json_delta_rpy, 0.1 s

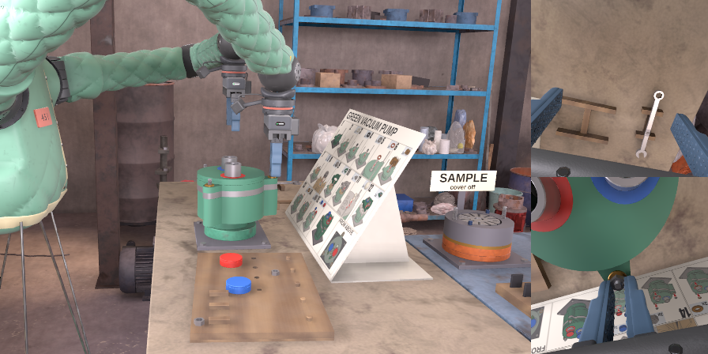R 668 -184 147, 0 0 -100, 2 100 0, 12. L 593 121 206, 0 0 -100, -6 100 0, 110. Camera 508 -1324 389, 12 97 -22, 99 -11 3

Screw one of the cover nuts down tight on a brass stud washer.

{"right": {"position": {"x": -1.0, "y": -0.9, "z": 0.1}, "rotation": {"roll": -0.1, "pitch": 0.0, "yaw": -12.3}, "grip": 0.07}}
